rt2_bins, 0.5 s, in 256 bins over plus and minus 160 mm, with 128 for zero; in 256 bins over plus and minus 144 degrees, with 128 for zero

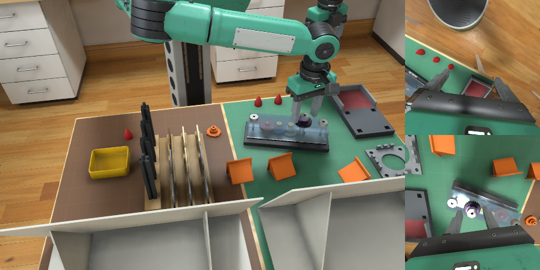R 643 22 93, 0 -1 -100, -8 -100 1, 48. L 451 218 153, 0 0 -100, 0 100 0, 110. Camera 1158 -494 673, -67 29 -68, 43 90 -5

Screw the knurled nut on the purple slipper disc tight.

0 128 128 128 128 128 181 143 128 128 128 128 128 128 0
